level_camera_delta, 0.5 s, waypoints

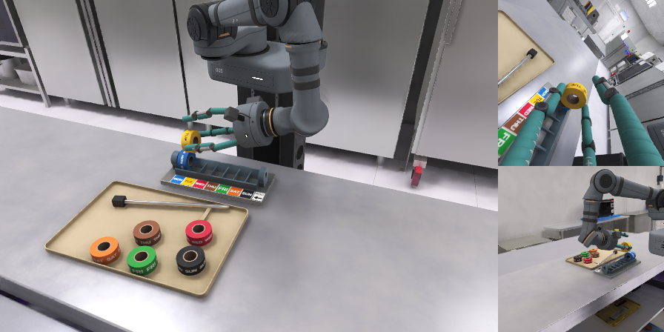R -151 457 808, -90 30 33, -28 -96 11, 65. Base. Camera 592, -2 57 82, 100 3 0

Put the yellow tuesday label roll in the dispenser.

R502505504502500501496 B500500500
